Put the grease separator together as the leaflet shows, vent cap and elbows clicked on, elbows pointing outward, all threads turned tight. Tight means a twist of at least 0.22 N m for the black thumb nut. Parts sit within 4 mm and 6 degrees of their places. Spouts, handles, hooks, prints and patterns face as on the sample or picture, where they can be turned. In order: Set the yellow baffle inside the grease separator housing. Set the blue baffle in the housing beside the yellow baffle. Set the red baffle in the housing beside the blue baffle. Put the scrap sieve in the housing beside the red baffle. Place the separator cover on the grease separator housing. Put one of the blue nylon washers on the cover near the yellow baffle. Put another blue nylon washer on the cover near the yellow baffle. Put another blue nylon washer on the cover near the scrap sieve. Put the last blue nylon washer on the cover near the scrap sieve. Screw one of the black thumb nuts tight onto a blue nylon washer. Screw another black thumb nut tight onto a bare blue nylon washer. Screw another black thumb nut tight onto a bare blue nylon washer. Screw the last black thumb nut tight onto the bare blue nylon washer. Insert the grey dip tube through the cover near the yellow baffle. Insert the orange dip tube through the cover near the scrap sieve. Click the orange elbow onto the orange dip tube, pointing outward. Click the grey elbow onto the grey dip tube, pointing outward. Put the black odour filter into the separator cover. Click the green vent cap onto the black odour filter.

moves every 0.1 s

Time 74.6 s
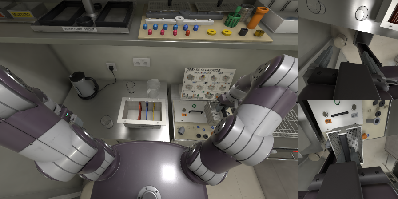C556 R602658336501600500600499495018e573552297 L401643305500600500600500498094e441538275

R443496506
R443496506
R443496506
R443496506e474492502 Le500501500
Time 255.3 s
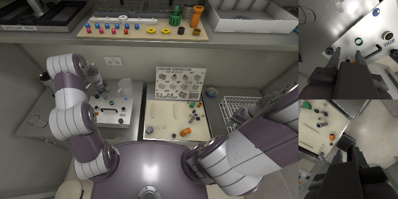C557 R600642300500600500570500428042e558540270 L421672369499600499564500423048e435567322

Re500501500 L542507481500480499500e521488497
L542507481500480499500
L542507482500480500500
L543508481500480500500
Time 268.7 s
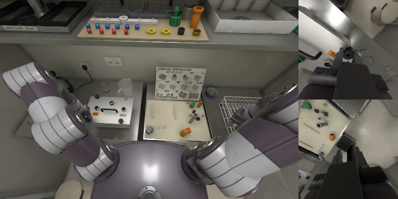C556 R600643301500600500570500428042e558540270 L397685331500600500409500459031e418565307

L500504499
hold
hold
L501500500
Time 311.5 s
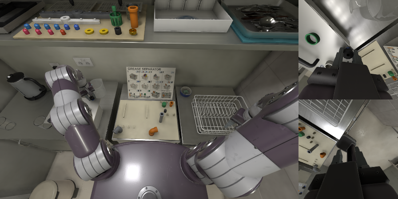C556 R600643301500600500570500428042e558540270 L390686374500600499580500559031e418585327

L500501499500557500500
L500501499501557500500
L500501499501557500500
L500501499500557500500
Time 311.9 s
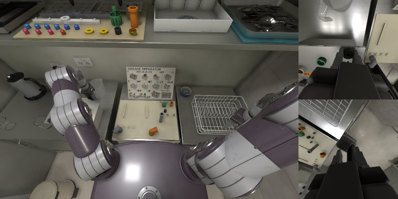C556 R600643301500600500570500428042e558540270 L390686374500600500598500481031e418585327

L501501499500557500500
L501501499501557500500
L501501499501557500500
L501501499500557500500
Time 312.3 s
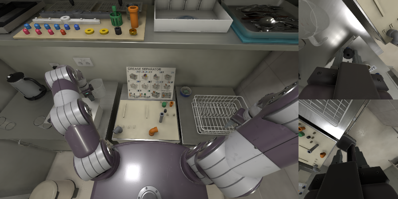C556 R600643301500600500570500428042e558540270 L390686374500600500544500410031e418585327

L501501499500557500500
L501501499501557500500
L501501499501557500500
L501501499501557500500
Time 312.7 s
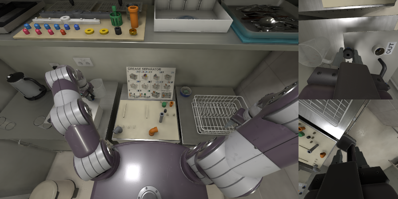C556 R600643301500600500570500428042e558540270 L390686374500600499465499406031e418586327

L501501499501553500500
L501501499501534500500
L501501499501514500500
hold
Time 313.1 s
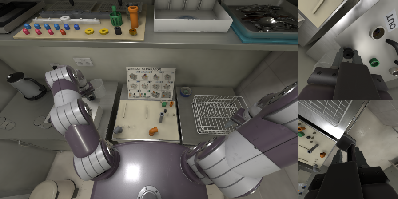C556 R600643301500600500570500428042e558540270 L390686374500600499424499435031e418586327

hold
L501501499500500500510
hold
hold
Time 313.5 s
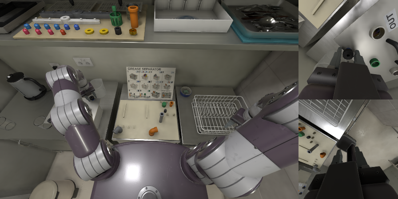C557 R600643300500600500570500428042e558540270 L390686374500600499423499436041e418586327

hold
L500499498501496500500
L500499498501477500500
L500499499500456499500
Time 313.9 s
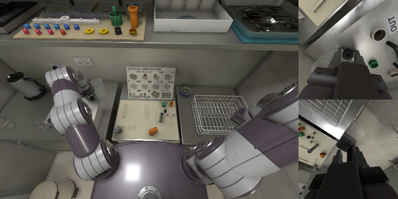C557 R600643300500600500570500428042e558540270 L390687374500600500432500426041e418586327

L501499499500446499500
L501499499500443500500
L501499499499444500500
L500499499499444500500
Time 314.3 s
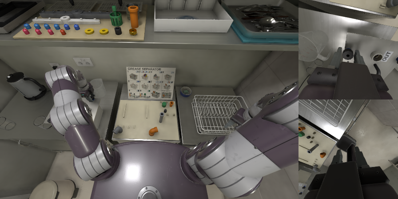C557 R600643300500600500570500428042e558540270 L391687374500600500496500400041e418586327

L500499499500444500500
L500499499500443500500
L500499499500443500500
L500499499500443500500
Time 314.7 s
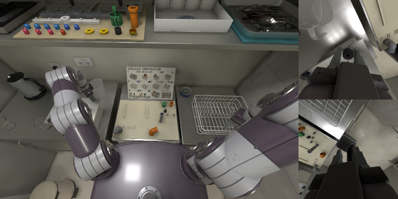C557 R600643300500600500570500428042e558540270 L390687374500600500570500429041e418586327

L501499499500443500500
L501499499500443499500
L501499499500444499500
L500499498499444500500
